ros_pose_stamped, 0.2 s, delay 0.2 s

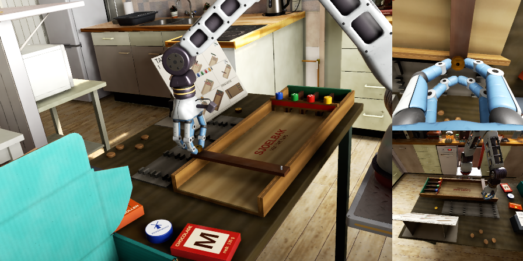R 826 190 84, -1 0 -100, -9 100 0, 20, tips 18 -17 147, 18 19 147, -18 6 142, -18 -6 142. Base. Camera 227 961 543, 55 -74 -39, -82 -55 -12
pose: {position: {x: 0.8258, y: 0.1900, z: 0.0840}, orientation: {x: 0.045, y: -0.999, z: 0.000, w: 0.004}}
gripper: {position: 0.0197}
thumb: {thumb_x: 0.0185, thumb_y: -0.0169, thumb_z: 0.1466}
index: {index_x: 0.0184, index_y: 0.0188, index_z: 0.1467}
middle: {middle_x: -0.0184, middle_y: 0.0057, middle_z: 0.1416}
ring: {ring_x: -0.0184, ring_y: -0.0063, ring_z: 0.1418}
base: {forward: 0.0000, left: 0.0000, turn_left: 0.000}

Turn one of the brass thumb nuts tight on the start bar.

pose: {position: {x: 0.8185, y: 0.1757, z: 0.0840}, orientation: {x: -0.432, y: -0.902, z: 0.002, w: 0.004}}
gripper: {position: 0.0052}
thumb: {thumb_x: 0.0183, thumb_y: -0.0076, thumb_z: 0.1431}
index: {index_x: 0.0184, index_y: 0.0058, index_z: 0.1421}
middle: {middle_x: -0.0184, middle_y: 0.0056, middle_z: 0.1418}
ring: {ring_x: -0.0184, ring_y: -0.0066, ring_z: 0.1423}
base: {forward: 0.0000, left: 0.0001, turn_left: 0.000}
